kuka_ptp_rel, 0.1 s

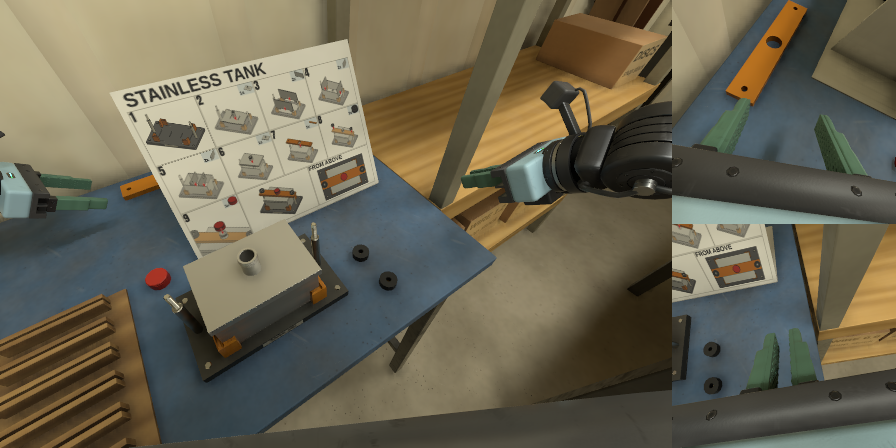R joints 119 74 -96 127 -113 46 32, 520 -262 150, 63 37 -68, 50 -87 0, 13. L joints 93 66 -74 73 -56 50 -59, 626 426 73, 52 -56 -64, -73 -68 0, 70. Torso joints 427. Base. Head -5 50. Camera 181 -7 466, 64 -6 -77, -9 -100 0

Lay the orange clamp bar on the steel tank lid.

R: PTP_REL {A1 0.02, A2 0.06, A3 0.01, A4 0.10, A5 -0.03, A6 0.03, A7 0.04}
L: PTP_REL {A1 -0.01, A2 0.09, A3 0.00, A4 0.13, A5 0.00, A6 -0.04, A7 0.03}
SET_base({forward 7.3, left 3.2, turn_left -2.09})
